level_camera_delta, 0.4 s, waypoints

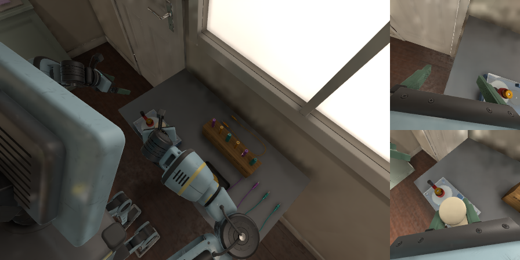R -125 641 323, -11 74 66, 99 1 15, 37. L -338 644 545, 40 81 44, 74 0 -68, 108. Base. Camera 1574, 1 90 44, 100 -2 0

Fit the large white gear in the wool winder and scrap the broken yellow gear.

R499528501500499499490 L500500500500500500500
